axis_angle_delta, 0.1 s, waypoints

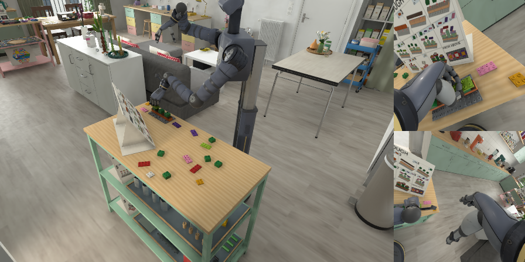R 461 -168 464, 0 0 -100, 100 0 0, 96, tips 15 -12 123, 21 106 124, 4 106 125, -13 107 122, -28 104 102. L 551 -13 63, 7 -12 -99, -73 -68 3, 0, tips 17 -40 106, 19 -55 108, 7 -43 74, -10 -40 66, -21 -39 59. Base. Camera 402 1501 893, -8 -82 -57, -100 8 3

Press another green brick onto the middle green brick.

right position: -0.1 0.0 0.0; rotation: -0.57 -0.79 0.22 0.1; thumb: 0.0 0.0 0.0
left position: 0.0 0.0 0.2; rotation: 0.74 -0.17 -0.66 0.8; thumb: 0.1 -0.9 -0.6; index: 0.2 1.0 -0.6; middle: 0.0 0.0 -0.2; ring: 0.0 0.0 -0.3; little: 0.0 0.0 -0.2
base: 0.0 0.0 0.0
